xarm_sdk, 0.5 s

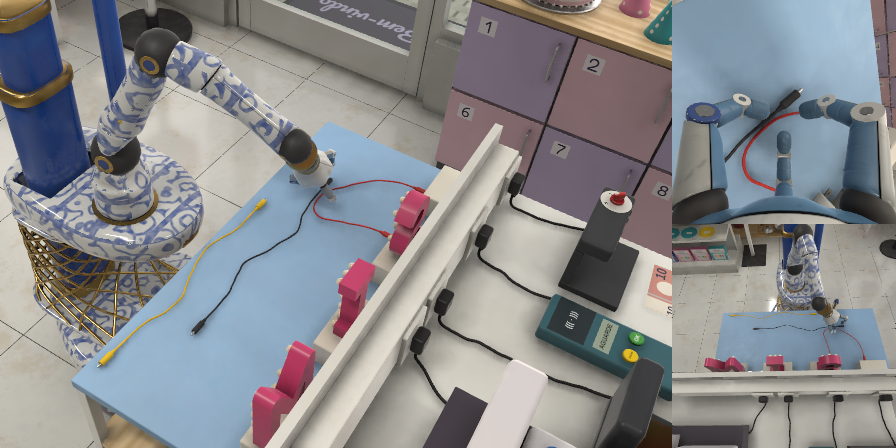R 483 237 26, 1 55 -84, 88 40 27, 37, tips 0 -26 132, 23 13 133, -23 13 133. Base. Camera 1065 -895 1225, -30 62 -72, 86 50 8
arm.set_servo_cartesian([482.6, 237.0, 26.4, 161.9, -28.4, 123.3])
arm.set_gripper_position(221)
arm.move_thumb(0.0, -26.0, 132.3)
arm.move_index(23.3, 13.1, 132.7)
arm.move_middle(-23.0, 13.4, 132.8)
base.move(0.0, 0.0, 0.0)

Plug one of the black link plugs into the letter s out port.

arm.set_servo_cartesian([482.8, 250.0, 5.8, 161.9, -28.4, 122.8])
arm.set_gripper_position(130)
arm.move_thumb(0.0, -19.8, 132.3)
arm.move_index(15.5, 8.4, 132.6)
arm.move_middle(-14.9, 8.3, 132.8)
base.move(0.3, 0.0, 0.0)
